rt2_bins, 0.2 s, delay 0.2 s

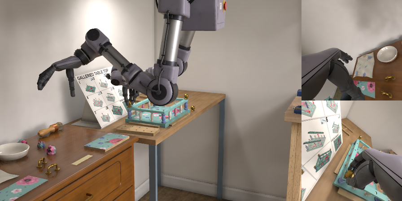R 443 -403 111, 1 1 -100, -25 -97 -1, 18, tips 13 29 124, 22 62 126, 5 61 126, -12 42 56, -28 39 51. L 465 288 315, 12 34 -93, -88 -40 -26, 96, tips 15 12 123, 26 -105 124, 5 -106 125, -16 -106 122, -40 -102 103. Base. Camera -279 1528 604, 29 -93 -23, -96 -29 -1

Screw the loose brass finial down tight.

0 127 128 129 129 129 63 246 128 128 128 128 128 128 128 128 128 128 128 128 128 128 128 128 128 128 128 128 128 0 128 128 128 128 128 128 128 128 128 128 128 128 128 128 128 128 128 128
